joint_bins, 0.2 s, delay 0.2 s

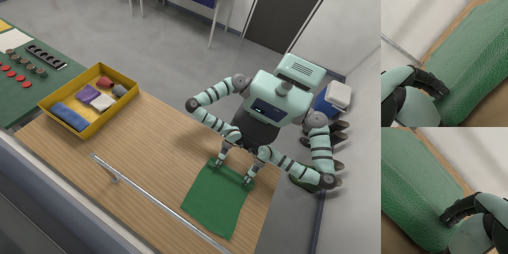R joints 80 49 -87 129 52 -109 140, 478 -88 821, 25 0 -97, 97 -1 25, 49, tips 13 8 105, 18 70 106, 3 70 106. L joints 81 50 -89 130 52 -109 141, 473 91 821, 25 0 -97, -97 1 -25, 49, tips 12 -8 105, 18 -70 105, 3 -70 105. Torso joints 178. Base. Camera 940 -118 1832, -48 -21 -85, -53 84 10

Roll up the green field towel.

125 126 126 128 118 121 133 116 128 132 128 128 124 128 128 125 128 124 126 126 127 117 122 132 115 128 124 128 128 132 128 128 131 128 128 128 128 128
